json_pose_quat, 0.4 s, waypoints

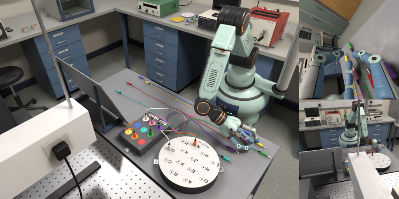R 348 260 41, -26 83 -50, 15 -48 -87, 23, tips 0 -23 147, 15 9 146, -15 9 147. Base. Camera 1043 399 766, -53 -57 -63, -70 71 -4
{"arm": {"position": [0.348, 0.260, 0.041], "rotation": [0.495, -0.856, -0.130, 0.078], "gripper": 0.023, "thumb": [0.000, -0.023, 0.147], "index": [0.015, 0.009, 0.146], "middle": [-0.015, 0.009, 0.147]}, "base": [0.000, 0.000, 0.000]}

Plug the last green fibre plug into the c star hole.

{"arm": {"position": [0.341, 0.299, 0.036], "rotation": [0.494, -0.856, -0.130, 0.078], "gripper": 0.022, "thumb": [0.000, -0.023, 0.146]}}
